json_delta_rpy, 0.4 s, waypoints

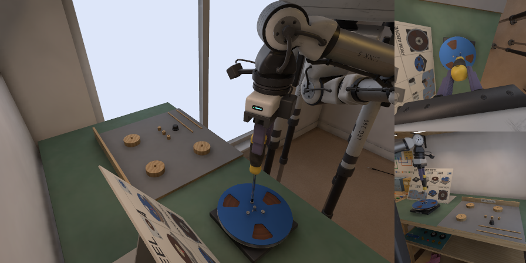R 686 -14 234, -1 0 -100, -100 -6 1, 31. Camera 1074 124 520, -66 -52 -55, -61 79 -1

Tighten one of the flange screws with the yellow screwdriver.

{"arm": {"position": {"x": 1.0, "y": -1.3, "z": -3.1}, "rotation": {"roll": -0.1, "pitch": 0.0, "yaw": -56.3}, "grip": 0.20}}
